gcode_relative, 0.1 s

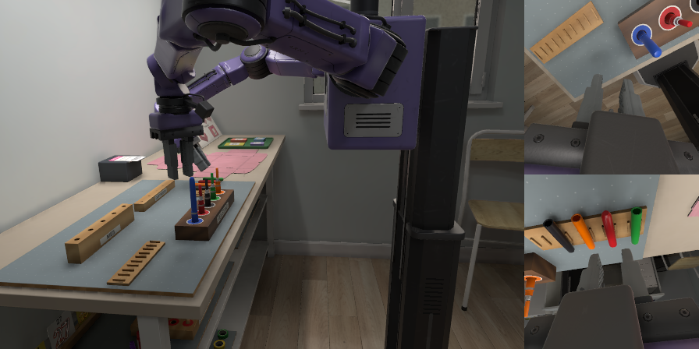R 516 -279 882, -54 0 -84, 0 -100 -1, 26. L 430 179 984, 0 0 -100, -68 -73 0, 24. Base. Camera 158 915 1183, 13 -96 -26, -99 -13 -3

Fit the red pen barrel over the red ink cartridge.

T1 G91 G1 X-0.2 Y0.2 Z-1.8
T2 G91 G1 X0.0 Y0.0 Z0.0 A0.0 B0.0 C1.7 S23.6
